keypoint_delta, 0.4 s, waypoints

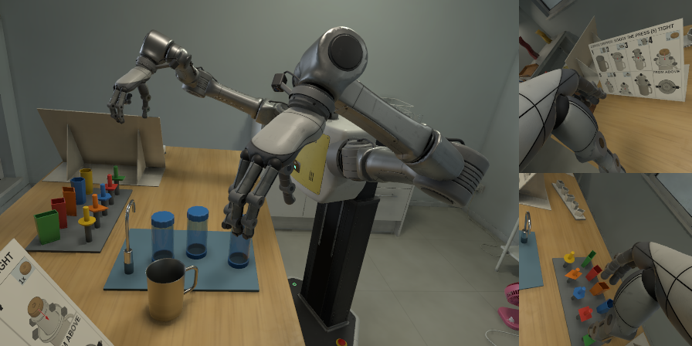R -360 285 1035, 1 100 0, -62 1 -78, 70, tips 12 8 134, 26 93 135, 7 94 135, -11 43 71. L 28 236 437, 0 100 0, 63 0 78, 104, tips 9 10 133, 25 -112 135, 6 -113 135, -11 -113 131. Base. Camera 601, 4 39 92, 99 -10 0

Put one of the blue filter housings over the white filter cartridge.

R572513372492501511508500490t500500500i500500500m500500500r500500499 L500500500 B500500500
